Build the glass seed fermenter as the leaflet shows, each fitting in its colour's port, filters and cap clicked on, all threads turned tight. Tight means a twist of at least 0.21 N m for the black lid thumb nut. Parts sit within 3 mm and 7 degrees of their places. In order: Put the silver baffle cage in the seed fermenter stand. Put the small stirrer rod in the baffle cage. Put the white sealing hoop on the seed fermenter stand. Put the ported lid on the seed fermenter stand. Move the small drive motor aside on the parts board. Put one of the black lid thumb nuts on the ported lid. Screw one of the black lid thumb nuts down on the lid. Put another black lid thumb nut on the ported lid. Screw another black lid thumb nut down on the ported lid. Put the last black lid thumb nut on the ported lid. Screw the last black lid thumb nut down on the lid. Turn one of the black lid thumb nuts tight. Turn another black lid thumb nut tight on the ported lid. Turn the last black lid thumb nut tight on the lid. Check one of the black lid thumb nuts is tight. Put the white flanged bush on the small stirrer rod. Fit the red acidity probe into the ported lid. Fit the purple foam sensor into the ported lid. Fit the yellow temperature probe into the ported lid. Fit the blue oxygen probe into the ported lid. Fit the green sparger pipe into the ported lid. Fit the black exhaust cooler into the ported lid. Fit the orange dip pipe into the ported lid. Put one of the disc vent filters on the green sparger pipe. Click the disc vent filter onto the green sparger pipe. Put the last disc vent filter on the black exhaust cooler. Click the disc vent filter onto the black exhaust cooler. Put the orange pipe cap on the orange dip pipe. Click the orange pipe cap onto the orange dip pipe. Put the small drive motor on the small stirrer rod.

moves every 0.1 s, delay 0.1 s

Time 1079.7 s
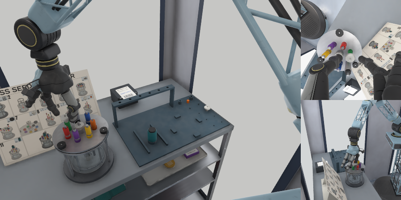C535 R422607387497600502410496543057t500460679i530625657m500540681r470622659e517477352

Rm500490498
hold
hold
hold
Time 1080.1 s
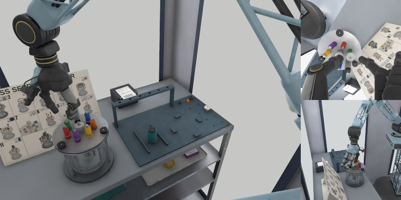C535 R422606386497600502410496543044t500466676i530625657m500533678r470622659e517476352

hold
hold
R500503500
R501507500
R500510500
